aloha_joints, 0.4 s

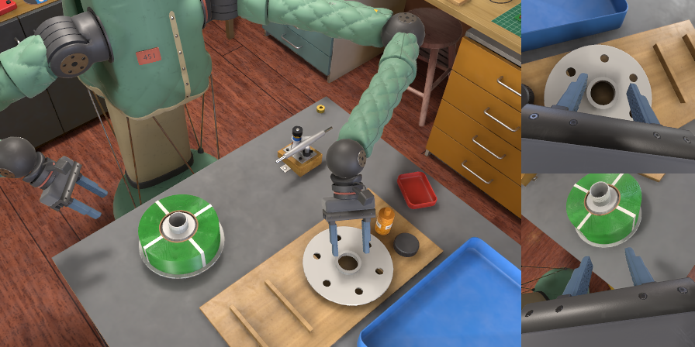R joints -11 74 26 139 -82 68 -10, 530 -355 141, 41 56 -72, 81 -59 0, 51. L joints 89 41 -89 101 -118 56 43, 918 89 90, 61 -30 -73, -43 -90 1, 61. Torso joints 539. Camera 1379 -436 1168, -54 34 -77, 53 85 0
[1.552, 0.713, -1.546, 1.764, -2.061, 0.981, 0.757, 0.55, -0.193, 1.295, 0.459, 2.430, -1.435, 1.179, -0.173, 0.46, 0.539]

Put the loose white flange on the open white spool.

[1.536, 0.712, -1.550, 1.762, -2.080, 0.972, 0.762, 0.74, -0.192, 1.296, 0.457, 2.430, -1.435, 1.178, -0.173, 0.46, 0.539]
